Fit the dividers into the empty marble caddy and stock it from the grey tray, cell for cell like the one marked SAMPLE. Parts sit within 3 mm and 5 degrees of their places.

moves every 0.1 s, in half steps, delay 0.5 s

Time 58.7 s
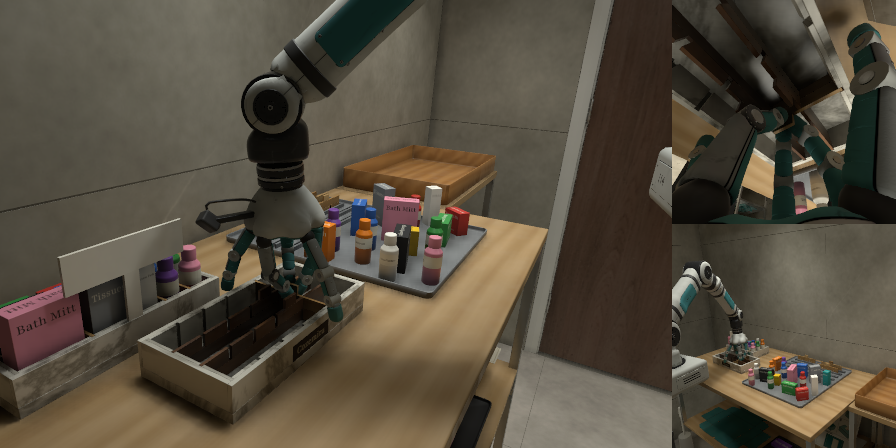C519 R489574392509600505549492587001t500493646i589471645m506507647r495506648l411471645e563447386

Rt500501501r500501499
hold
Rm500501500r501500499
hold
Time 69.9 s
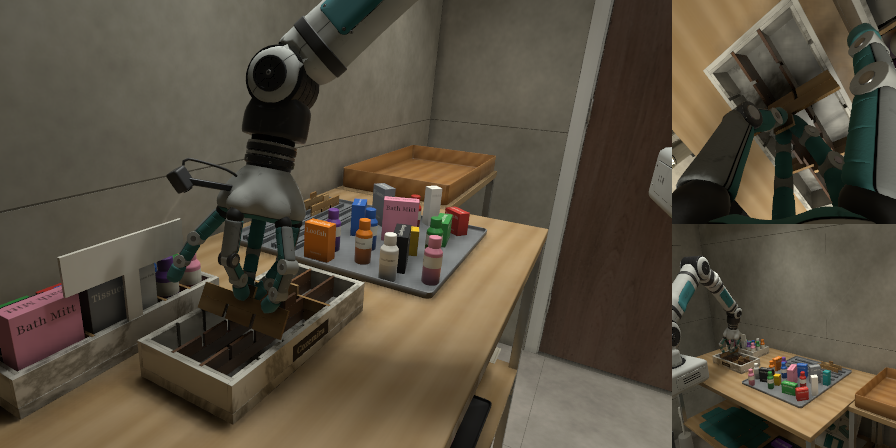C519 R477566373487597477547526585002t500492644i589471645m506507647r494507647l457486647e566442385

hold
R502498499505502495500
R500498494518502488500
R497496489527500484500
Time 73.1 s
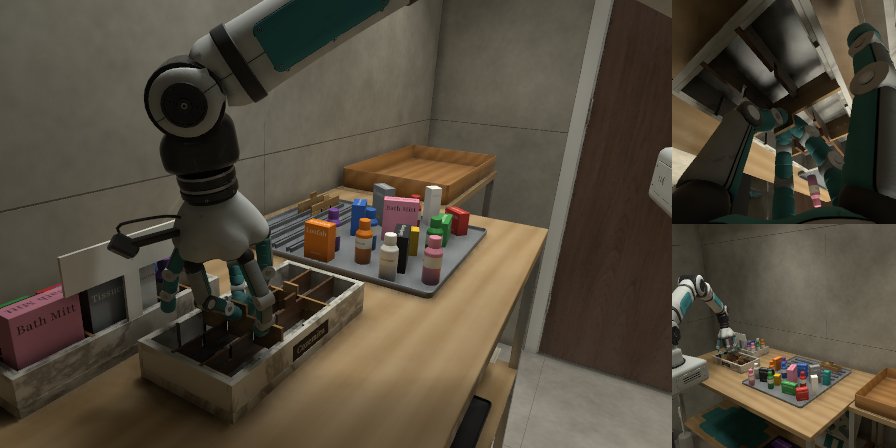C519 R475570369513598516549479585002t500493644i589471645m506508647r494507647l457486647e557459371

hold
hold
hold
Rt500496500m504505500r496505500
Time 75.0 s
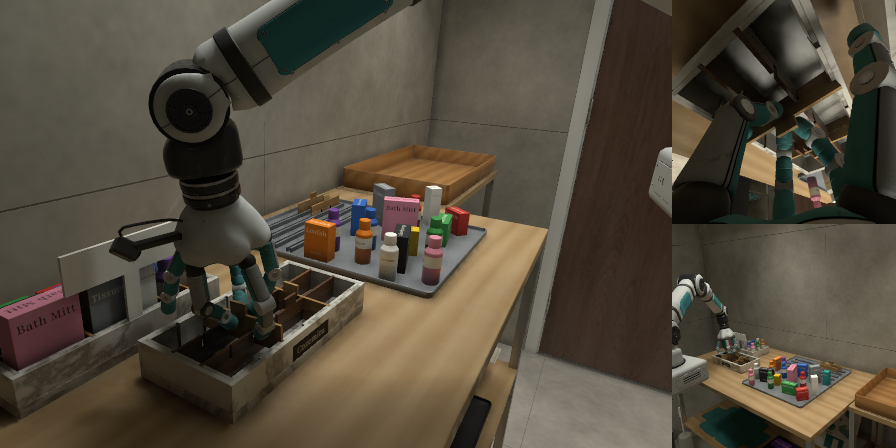C519 R475571369511599513549483585016t500484646i589471645m510513646r490513646l457486647e557459373

hold
hold
hold
hold
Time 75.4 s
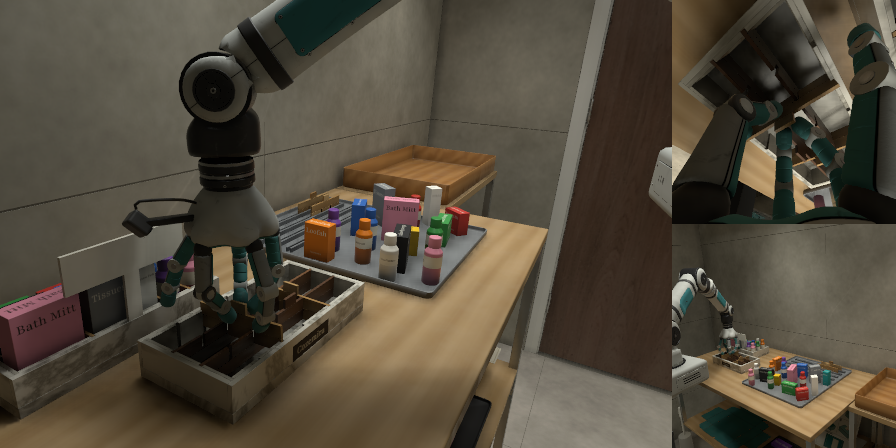C519 R475569370504600498551499586017t500484646i589471645m510513646r490514646l457486647e560453377

Rt500510499m496495499r504495499
hold
Rm496495499r504495499
Rm496495499r504495499
Rt500504499m496495499
Rt500506498r503496499
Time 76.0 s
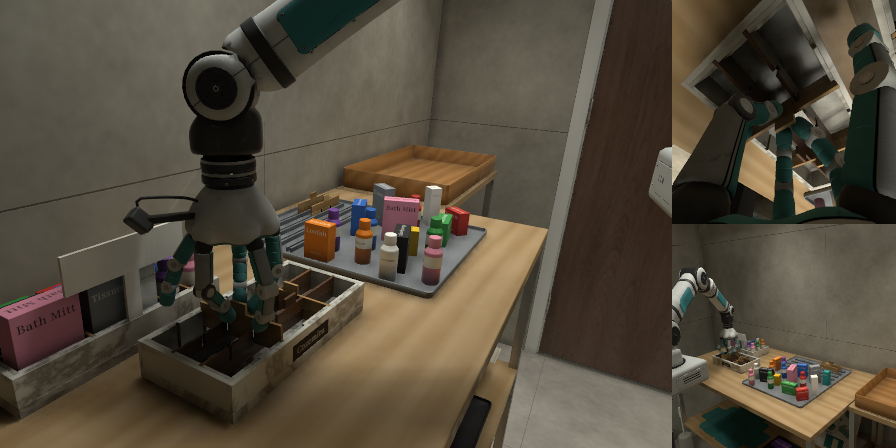C519 R475569370504600498551500586016t500484646i589471645m509513646r490513646l457486647e560453377

Rt500508497m495495499
Rt500509495m494494497
Rm492492495r506493496
Rt500508494m492490493r507491495
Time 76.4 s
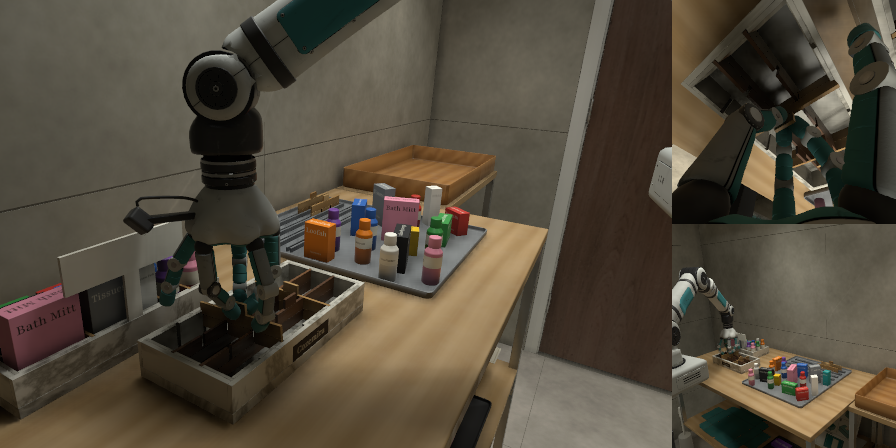C519 R475569370504600498551500586004t500492646i589471645m507509647r493509647l457486647e560453377

hold
hold
R504496499501500502500
R505494497504500507500
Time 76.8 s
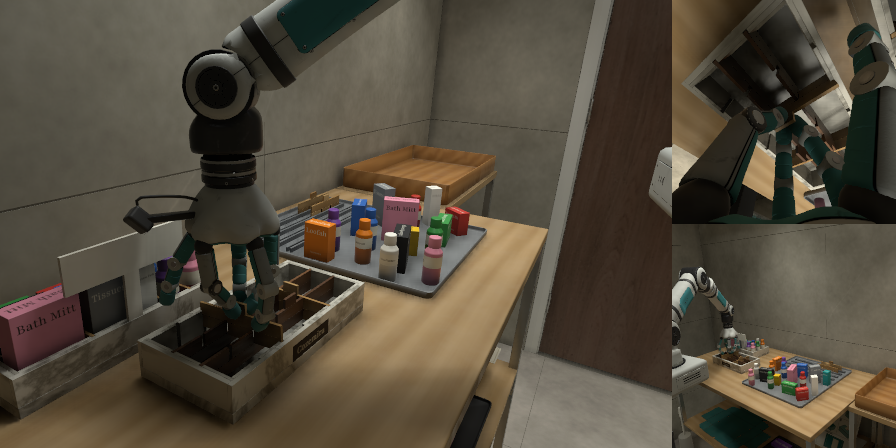C519 R475569370504600498551500586003t500493647i589471645m506509649r493509648l457486647e560453377

R505492497506500510500
R505490497506500508500
R505492497
hold
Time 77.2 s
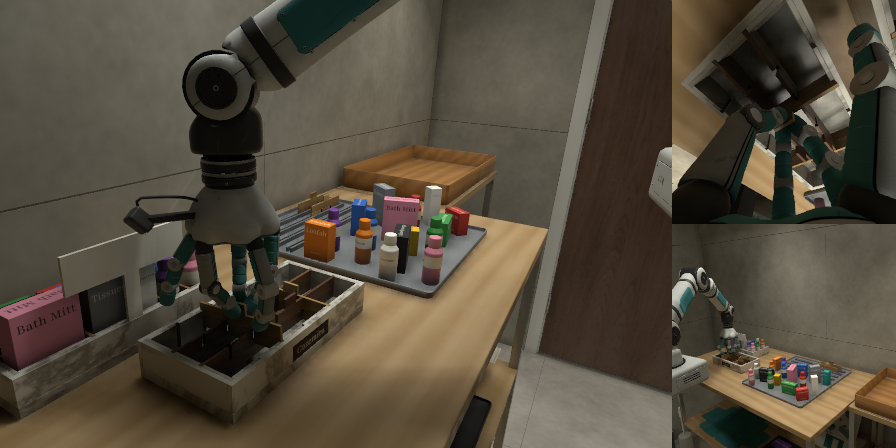C519 R475569370504600498551500586002t500492646i589471645m506507648r494507648l457486647e560453377

hold
R501498502498500501500
R501498502496500501500
R501498504496500501500
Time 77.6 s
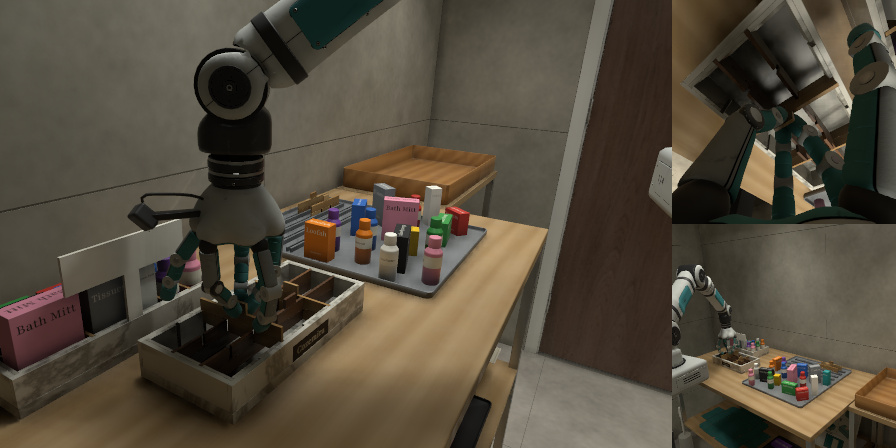C519 R476568369499600502551499586002t500492646i589471645m506507648r494507648l457486647e562449376

R501498504496500501500
R501500502499500506500
R504500501
R502498500499500498500
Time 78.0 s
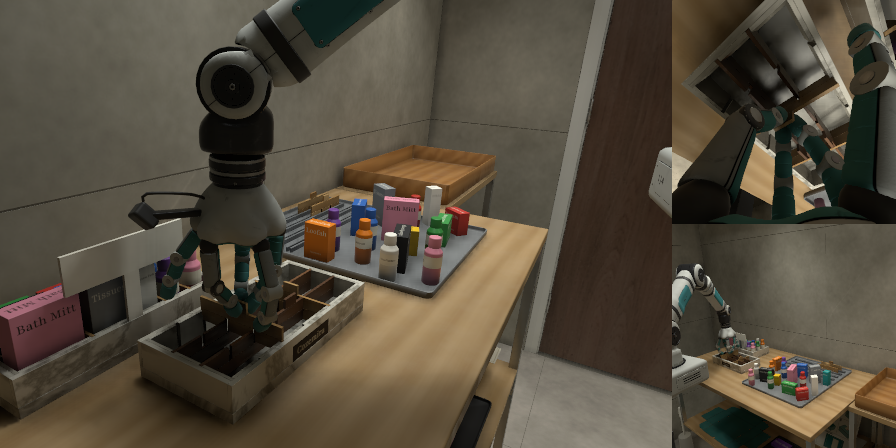C519 R476568369499600501551500586002t500492646i589471645m506507648r494507648l457486647e562449376

R500500500494500490500t500503499m498498498r505496496
R502500500498500500500t500505498m498499498r506495495
R502498499504500509500t500507497m498500498r508495495
R502496499500500502500t500509496m497497497r507494495
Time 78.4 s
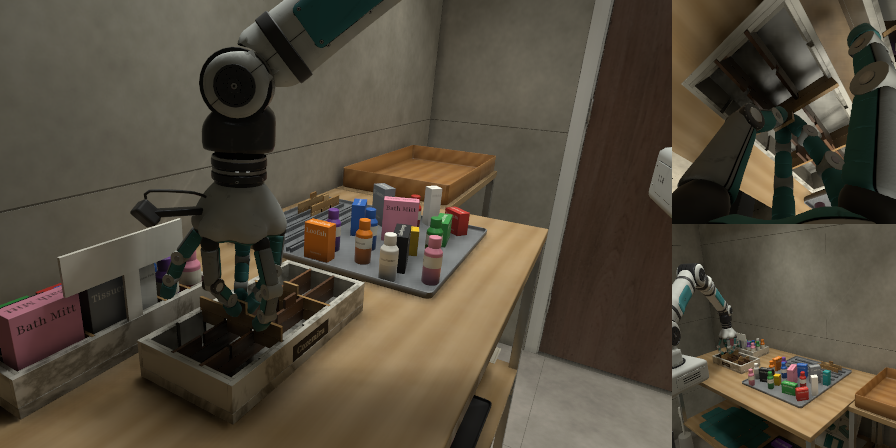C519 R476568370496600500551502586002t500492646i589471645m506507648r493507648l457486647e562448377

R502498500494500490500t500509495r509491493
R503500505499500498500t500509494r508489492
R505500503506500510500
R505498503501500502500t500508494m494494496
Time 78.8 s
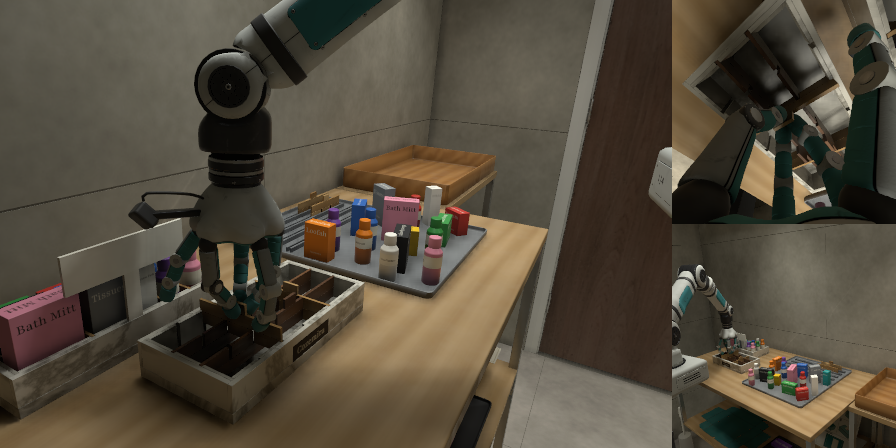C519 R475569369498600499551502586003t500492647i589471645m507508648r494508647l457486647e562449377

R501498502494500492500m496495497r507488492
R500500500498500500500m496496497
R501498496506500510500
R503496497501500502500t500502500m495495497r503495497
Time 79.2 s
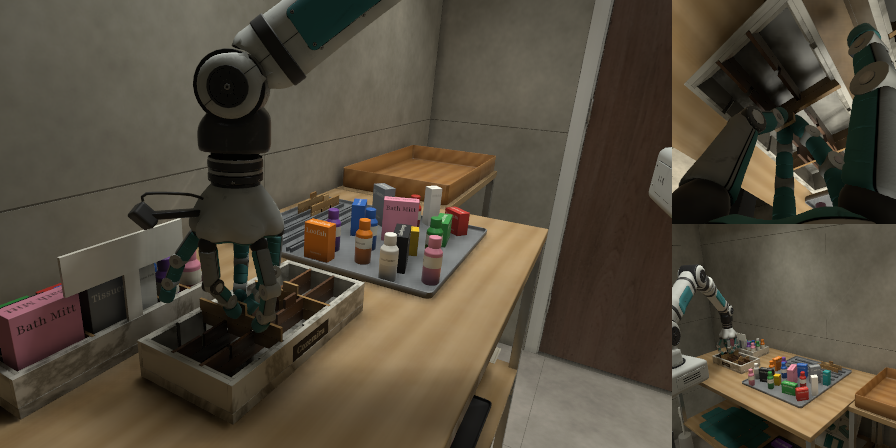C519 R476569370498600498551502586003t500493646i589471645m507509648r495508647l457486647e562449377

R502496500494500490500t500504499m496496497r505493495
R503500503499500498500t500505499m495495497r506490494
R505500503506500510500t500507497m496497497r507490493
R506498501501500502500t500508496m497497498
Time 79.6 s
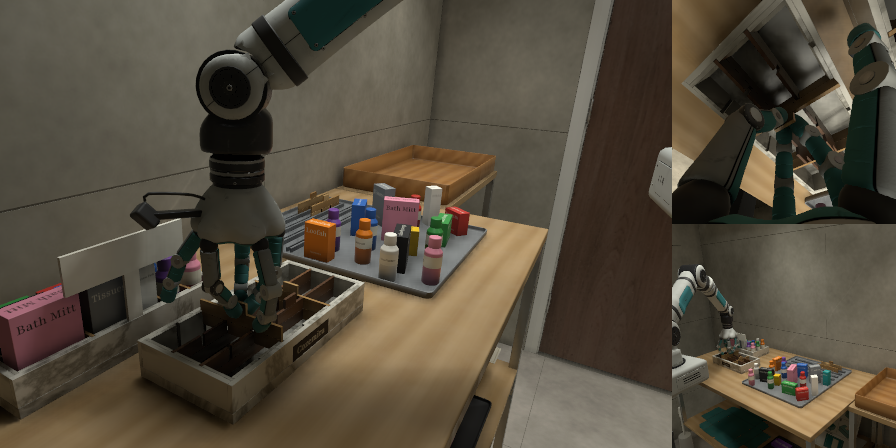C519 R476569369498600498551503586002t500492646i589471645m507508647r495508647l457486647e562449377

R503496503494500490500t500510495r508489492
R500502502495500495500
R500502500501500504500
R504500499
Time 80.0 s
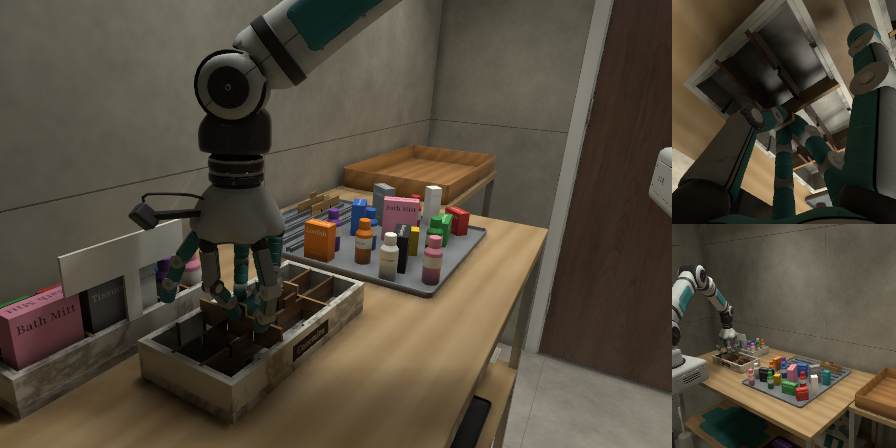C519 R476569369498600498551502586003t500491647i589471645m507508647r494507647l457486647e562449377

Rt500502496m493494495r503495497
Rt500503495m490491493r504493496
Rt500503495m491492494r505491494
R502498500t500507494m495496497r506491494
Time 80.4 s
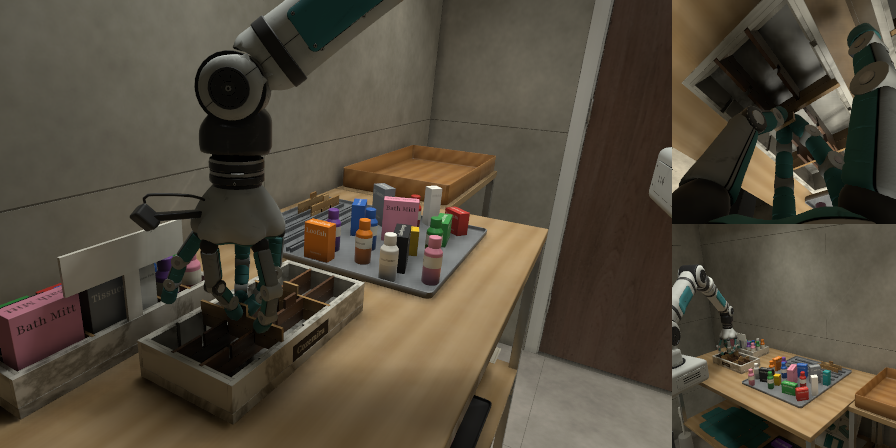C519 R476570369500600497551503586002t500493647i589471645m507508648r495508647l457486647e561450377

R502504499498500501500t500510494m497498498r506494495
R504512499497500503500t500513496r508494495
R504516501t500511497r509492493
R502514500t500511497r510491492
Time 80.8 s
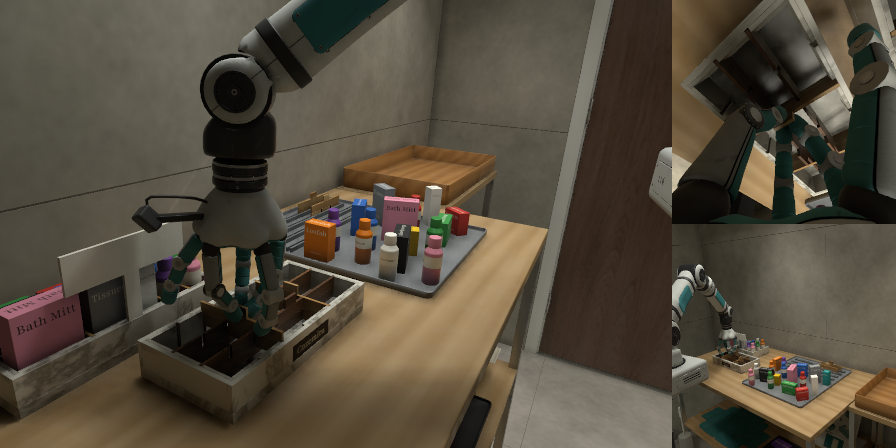C519 R476570370499600498551502586002t500491646i589471645m506507647r494507647l457486647e561450377

R502506500t500511496r509490492
Rm496496498r508489492
R503502503498500500500
Rt500498498m493492495r502493497
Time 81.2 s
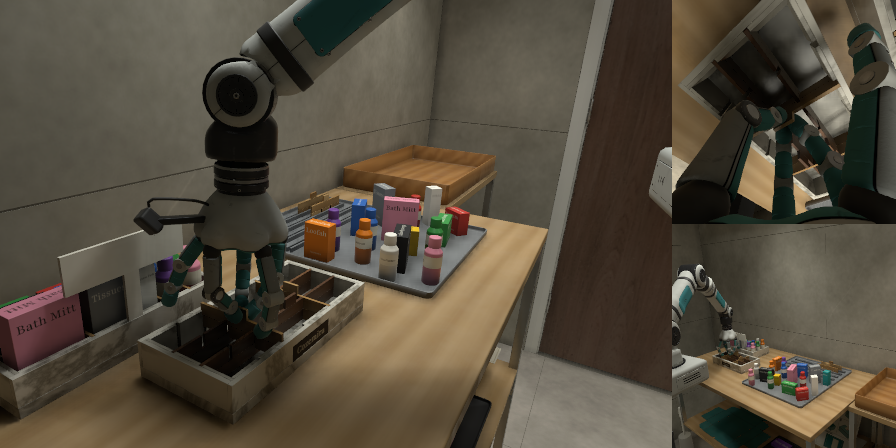C519 R476572369497600497551504586002t500492646i589471645m507508648r495508647l457486647e561450377

Rt500494499r503489494
Rt500493500m499500499r498499499
Rt500492500m501503501r497505501
Rt500491501r499507501
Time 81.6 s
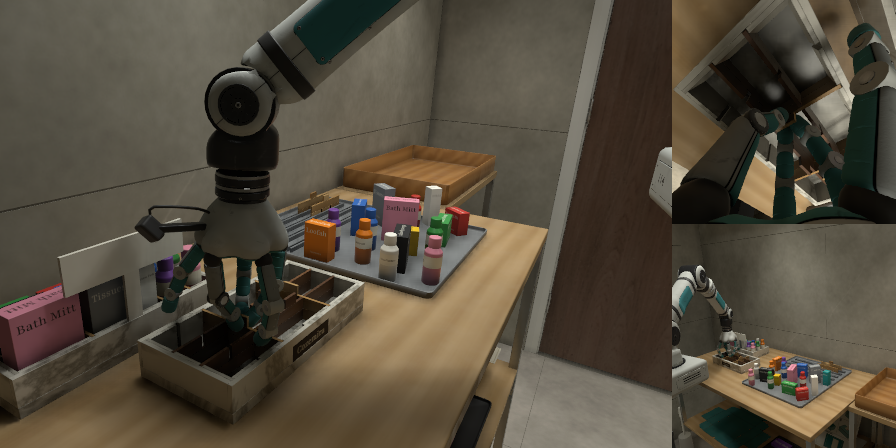C519 R476573369497600497551504586003t500494647i589471645m508510648r495509647l457486647e561451377

Rt500497500m502503500r498506500
Rt500501500m504505500r499503499
Rm504505500r499501500
Rm501502499
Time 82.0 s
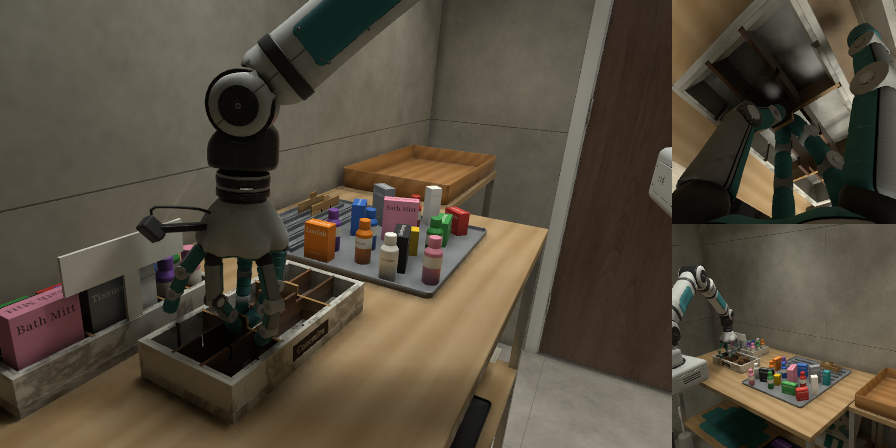C519 R476573370497600496551505586006t500487647i589471645m507507647r493507647l457486647e561451378

hold
hold
hold
R504482501
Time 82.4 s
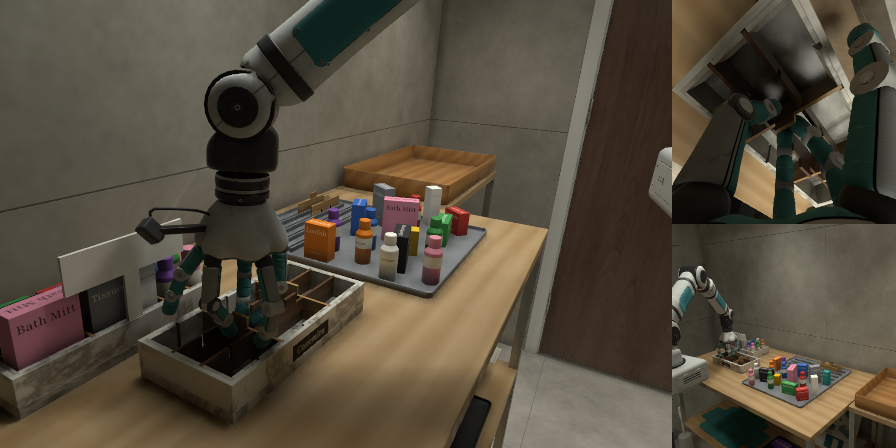C519 R476573369497600496551505586016t500483647i589471645m509512648r491513647l457486647e561451378

R504468501
R502456500
R502450500
R502438500
R503426505
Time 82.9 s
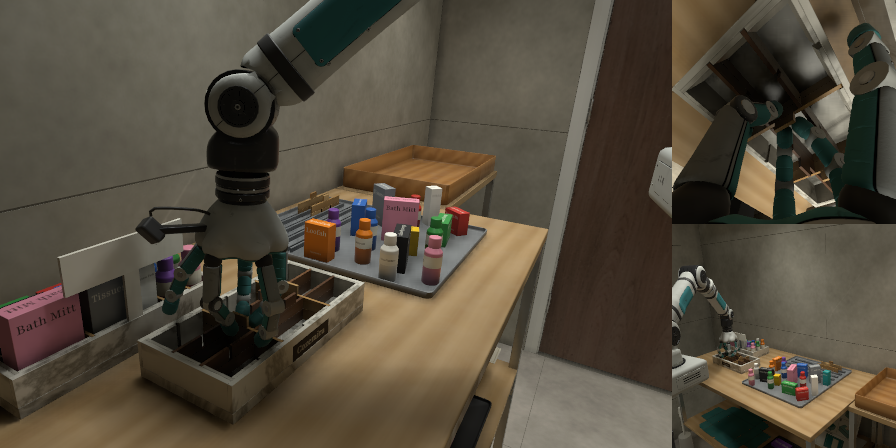C519 R476572369498600496551505586016t500484647i589471645m510513647r491513647l457486647e561450378

R504408516500504500500
R508402535500508500500
R514434574502518500500
R520476606502526500500
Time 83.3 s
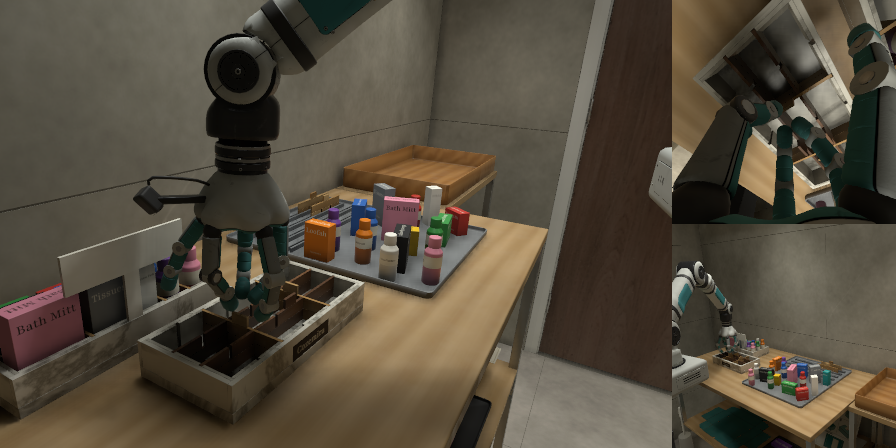C519 R476562369497600496551505586016t500484647i589471645m510513647r491513647l457486647e565445378

R520506623501532502500
R520516623501534502500
R522520623501536502500
R522522623501538504500
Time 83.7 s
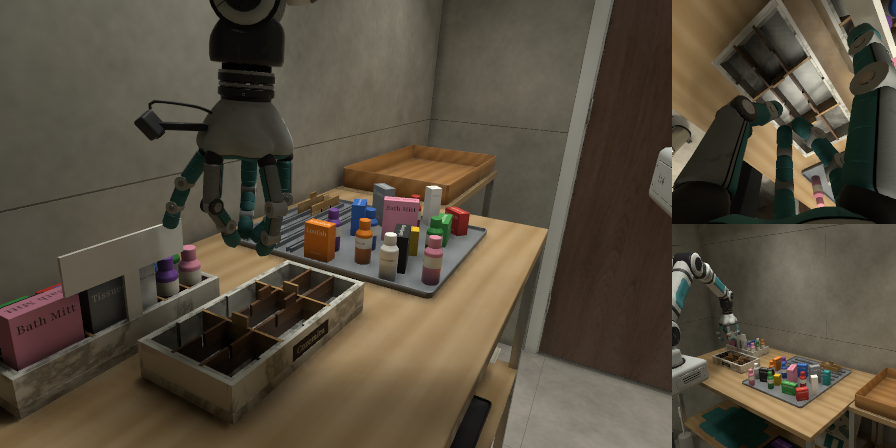C519 R477544378496600497557505582016t500484647i589471645m510513647r491513647l457486647e571436382

R522522623503540505500
R523522621503540505500
R523520621501540504500
R520520623501540504500
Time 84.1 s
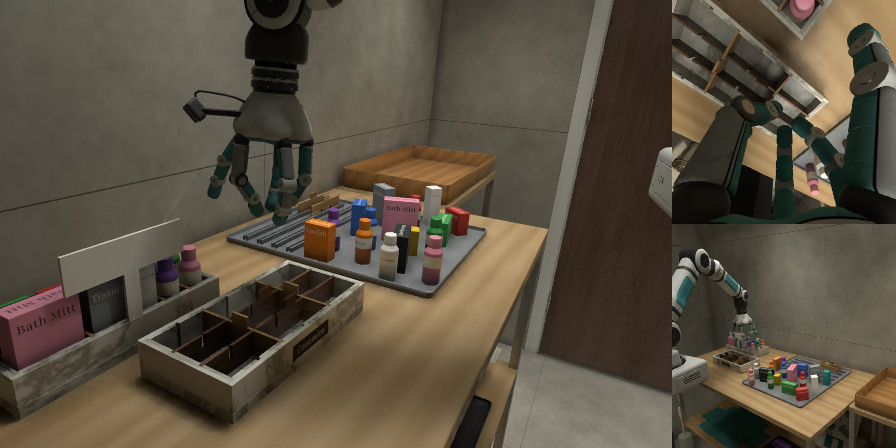C519 R481547405494600499576505565016t500484647i589471645m510513647r491513647l457486647e573435392

R520520623501542504500
R522522623500542506500
R522522623500542506500
R522522623500542506500
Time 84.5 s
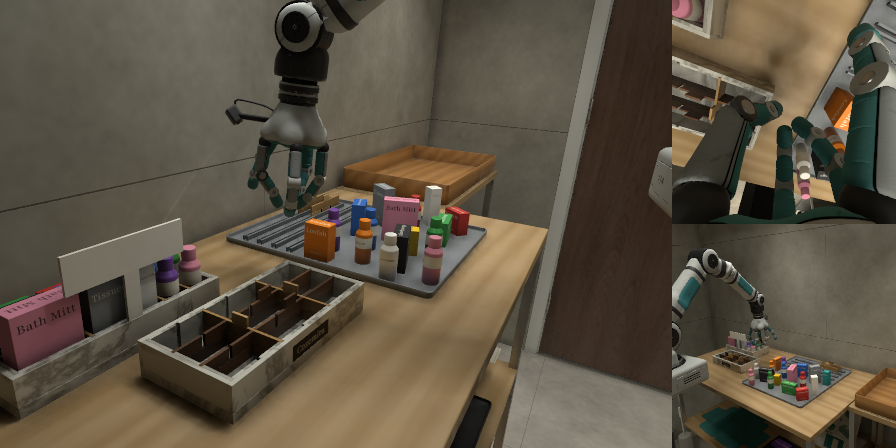C519 R486552431491600501592508539016t500484647i589471645m510513647r491513647l457486647e574437403

R521522621500540506500
R521520621500538508500
R520520623500538508500
R523520621499536506500
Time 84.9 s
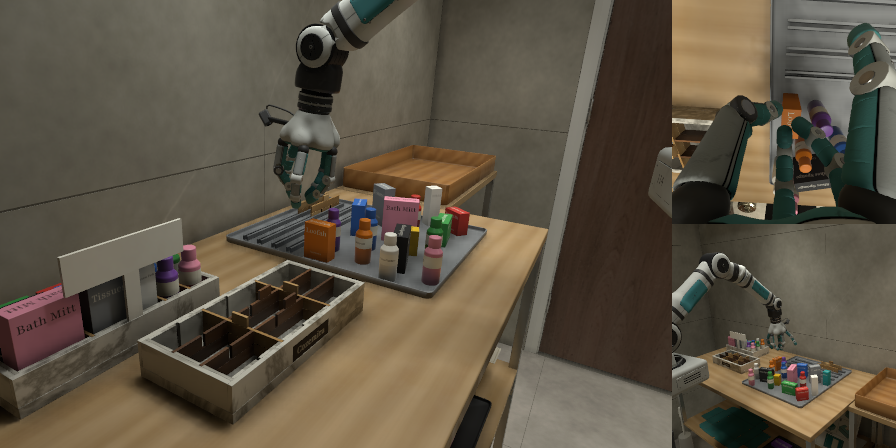C519 R490557459488599504599511508016t500484647i589471645m510513647r491513647l457486647e575442416

R522520617499532506500
R518520608500530506500
R516516591500524506500
R514512576501518504500
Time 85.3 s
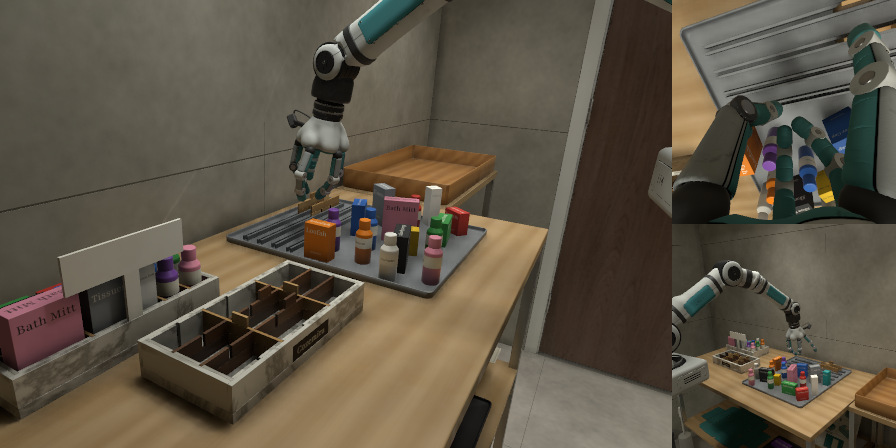C519 R494562486485599507596516478016t500484647i589471645m510513647r491513647l457486647e575451428

R510508556501514502500
R507506539500508502500
R505502520500504502500
hold
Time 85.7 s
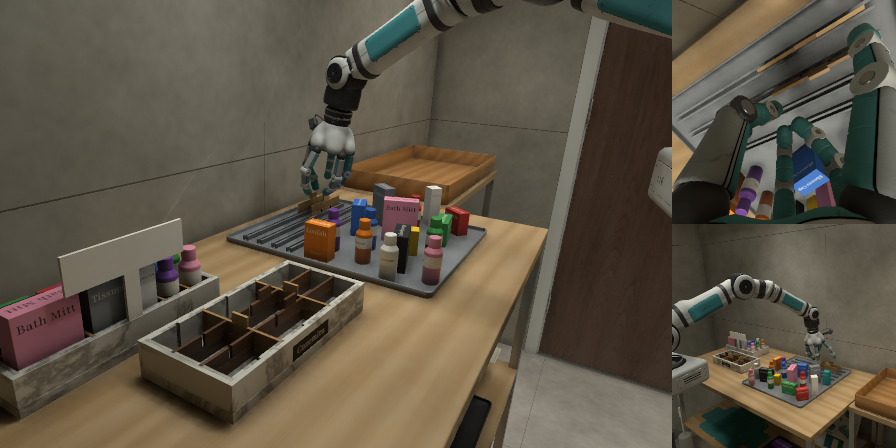C519 R497567509483598509588519457016t500484647i589471645m510513647r491513647l457486647e577464439

hold
R501496496
hold
R500506498
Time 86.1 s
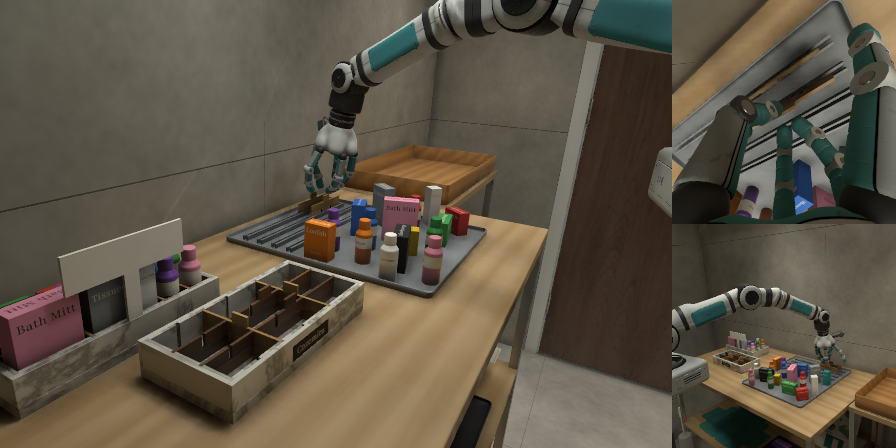C519 R499569519482598510585520451016t500484647i589471645m510513647r491513647l457486647e577473444

R500522498
R500530498
R500530498
R500520498
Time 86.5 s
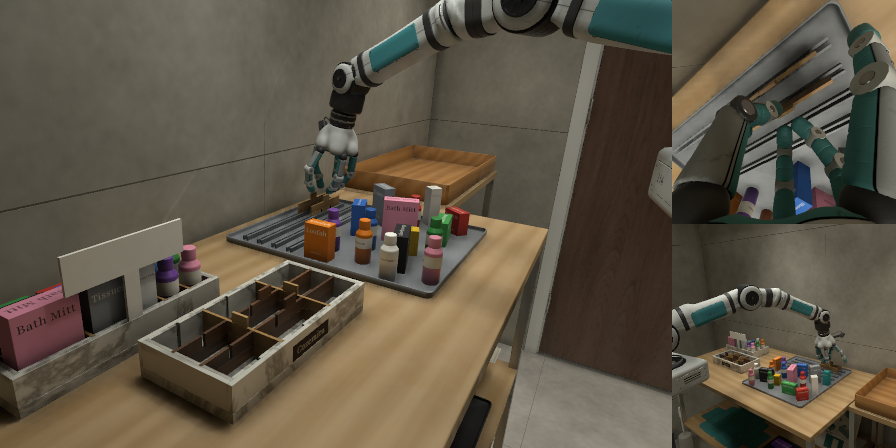C519 R499569519482598510585521451016t500484647i589471645m510513647r491513647l457486647e577472444

R502508499
R502500499
hold
hold
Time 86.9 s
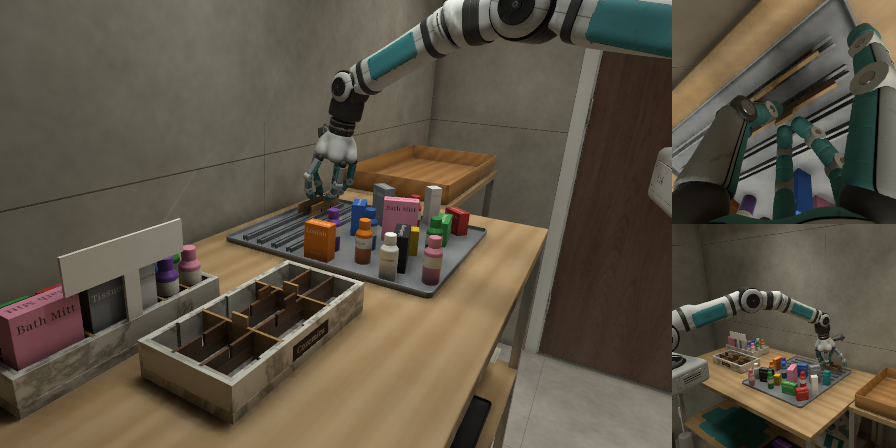C519 R499575519482598510585521451016t500484647i589471645m510513647r491513647l457486647e577476445

hold
hold
R501498496
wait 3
Rt500510498m496495499r503494499
hold
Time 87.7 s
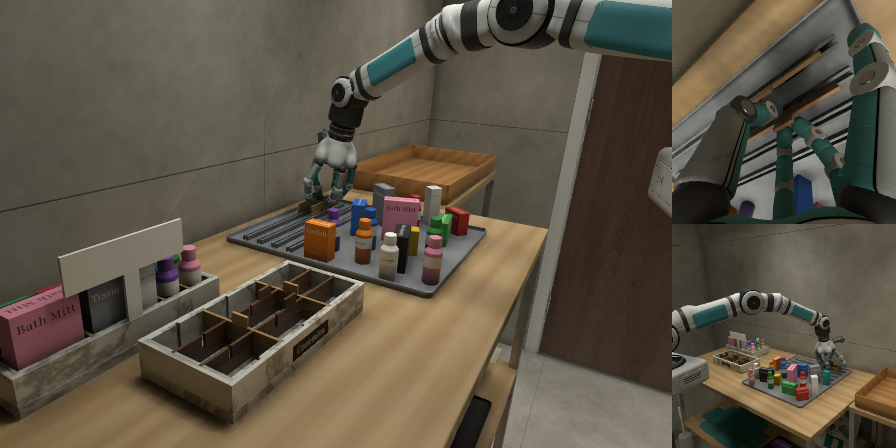C519 R499576519482598510585521451016t500484647i589471645m510513647r491513647l457486647e576477445

Rm496495500r504494499
Rm496495499r505494498
Rt500505499m496494499r505494498
Rt500507497m495494497r506493496
Rt500509496m493492496r508491494
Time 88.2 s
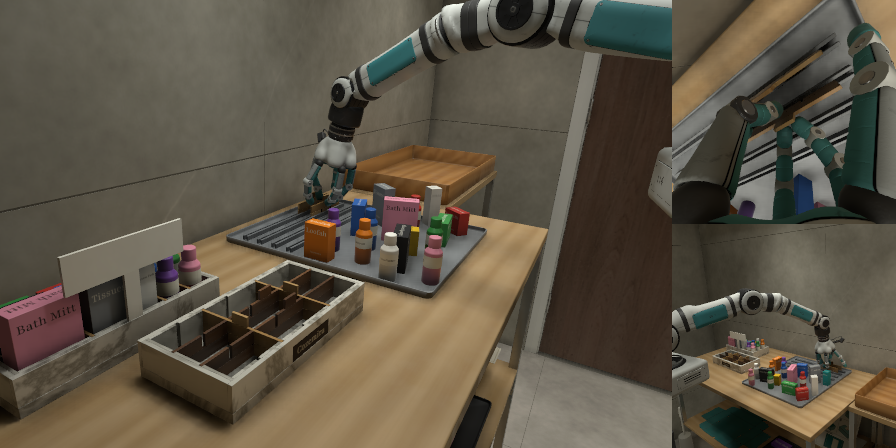C519 R499576519482598510585521451009t500489646i589471645m508511647r492511647l457486647e576477445

Rt500510494m491490493r509490492
Rt500511493m490490492
Rt500512492r510490492
hold
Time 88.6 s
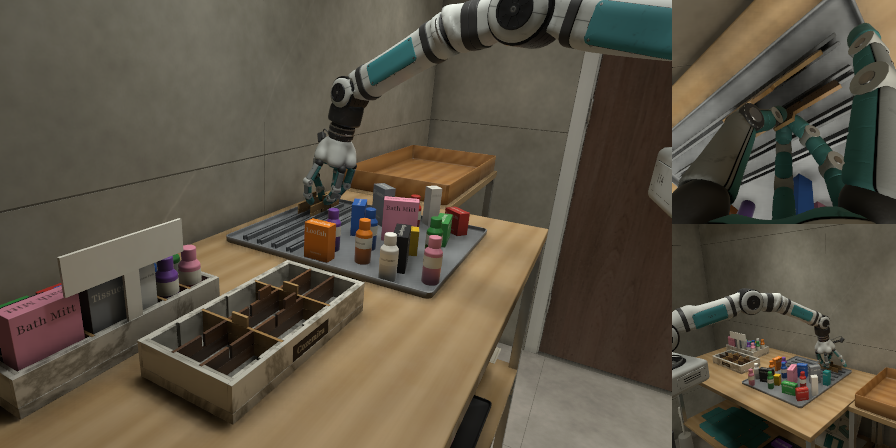C519 R499576519482598510585521451004t500491647i589471645m507508648r493508648l457486647e576477445

hold
R500484498
R500468498
R502452499
R502446499
R502464499
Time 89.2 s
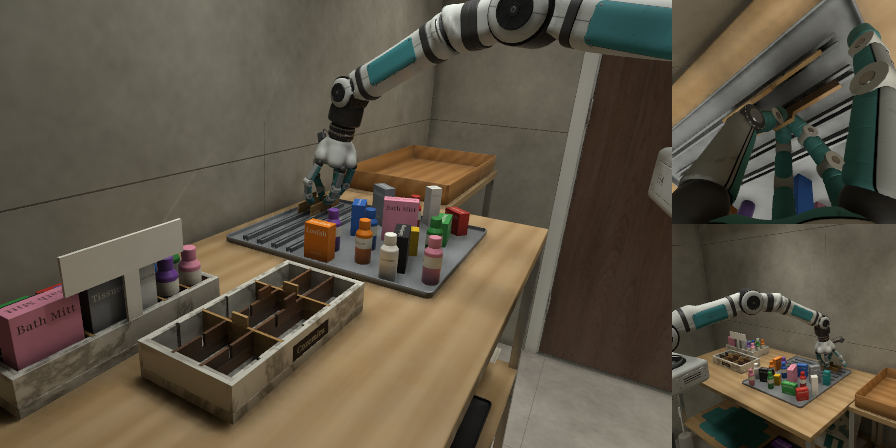C519 R499576519482598510585520451002t500492647i589471645m506507648r494507648l457486647e576477445

hold
R502498499
hold
R501496494500498500500
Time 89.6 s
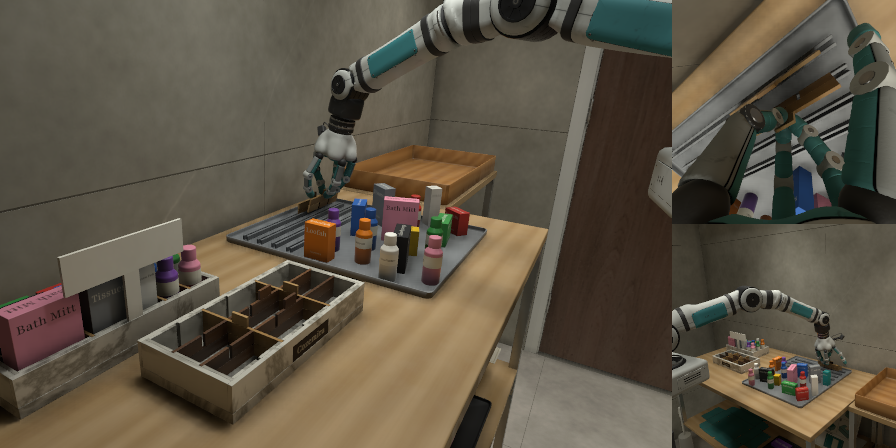C519 R499569519482598510585521451002t500493646i589471645m506508648r494508648l457486647e577471444

R496492474500494500500
R492488449500490500500
R489480421499482498500
R486476400497476497500
